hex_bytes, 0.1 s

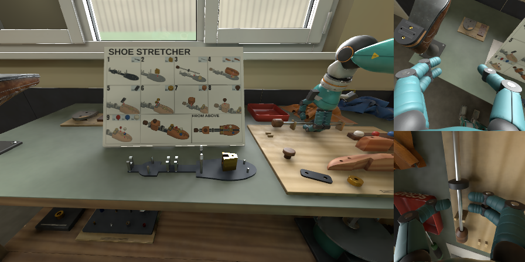R 376 224 483, 0 94 33, -4 33 -94, 29, tips 0 -23 129, 12 22 131, -12 22 131. L -395 -7 264, -23 79 58, 93 0 37, 69, tips 0 44 145, 12 -43 147, -12 -43 147. Base. Head -7 28. Camera 252, 0 46 89, 100 0 0

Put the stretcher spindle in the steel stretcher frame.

801808818800800800C56800800800800800800800800800800800800800800800728800800800800800800800800800800800800800800
